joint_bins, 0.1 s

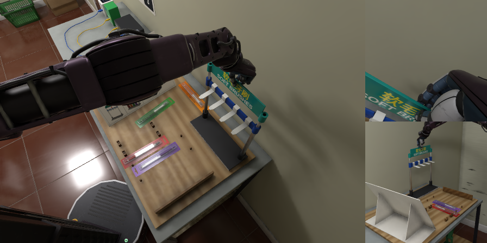R joints -52 116 13 64 91 -38 56, 477 -614 395, -4 0 -100, 59 -80 -2, 0, tips 13 32 104, 22 41 104, 6 45 105, -8 36 47, -18 35 43. Torso joints 924. Base. Camera 14 -584 893, 49 17 -86, 27 -96 -4

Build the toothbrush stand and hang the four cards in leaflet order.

125 128 128 128 127 131 130 0 128 128 128 128 128 128 128 128 128 128 128 128 128 128 128 128 128 128 128
